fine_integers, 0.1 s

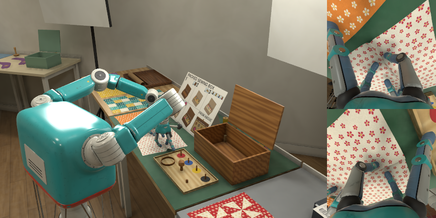R 510 -61 13, 0 -1 -100, -98 19 0, 22, tips 0 -16 123, 94 0 111, 0 19 123, -96 0 109. L 568 78 13, 1 -1 -100, 98 -19 1, 20, tips 0 16 124, 96 0 108, 0 -18 123, -96 0 108. Base. Camera -432 -1095 825, 62 67 -40, 73 -69 -3
51045,-6098,1292,19999,-24194,104,2189,0,-1623,12321,9376,0,11074,0,1906,12316,-9618,0,10863,56833,7835,1314,24082,19939,9,2044,0,1597,12373,9637,0,10846,0,-1787,12315,-9643,0,10841,0,0,0

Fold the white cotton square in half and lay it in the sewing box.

51108,-6209,1037,19993,-24194,130,1303,0,-1123,12321,9634,0,10821,0,1406,12317,-9596,0,10885,56731,7882,938,24134,19963,-43,1269,0,1497,12273,9641,0,10867,0,-1287,12315,-9646,0,10861,0,0,0
